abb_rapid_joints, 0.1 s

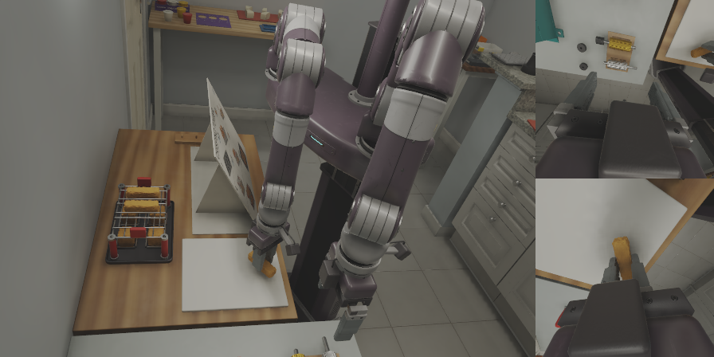R joints -54 64 21 80 1 15 131, 298 141 43, -1 0 -100, -98 -21 1, 25. L joints 37 21 35 99 0 26 -60, 344 405 226, -1 0 -100, -40 -92 1, 94. Torso joints 899. Base. Camera 753 642 822, -51 -61 -61, -83 54 15
T_ROB_R: MoveAbsJ [-54.1,64.1,21.3,80.0,0.9,14.8,131.2], vmax, fine, tool0;
T_ROB_R: g_MoveTo 25.1;
T_ROB_L: MoveAbsJ [37.0,21.2,34.8,98.6,-0.3,25.7,-60.4], vmax, fine, tool0;
T_ROB_L: g_MoveTo 94.0;
Set_torso [899.3];
Set_base [0.0,0.0,0.0];

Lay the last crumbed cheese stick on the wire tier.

T_ROB_R: MoveAbsJ [-53.9,57.4,21.5,84.8,0.9,16.5,131.1], vmax, fine, tool0;
T_ROB_R: g_MoveTo 22.9;
T_ROB_L: MoveAbsJ [37.0,21.1,34.8,98.7,-0.3,25.6,-60.4], vmax, fine, tool0;
